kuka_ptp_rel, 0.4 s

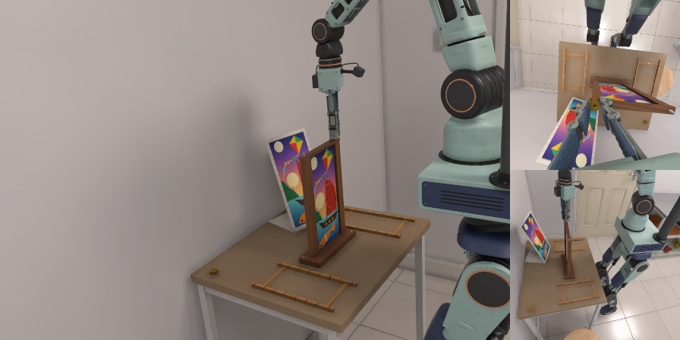R joints 18 13 8 117 -2 50 149, 429 -77 340, 0 0 -100, -37 93 0, 23. Torso joints 419. Base. Camera -257 1105 703, 61 -72 -32, -78 -61 -12

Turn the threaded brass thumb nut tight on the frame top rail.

PTP_REL {A1 -0.05, A2 0.14, A3 0.10, A4 -0.16, A5 -0.09, A6 0.04, A7 0.01}
GRIP(38.2)
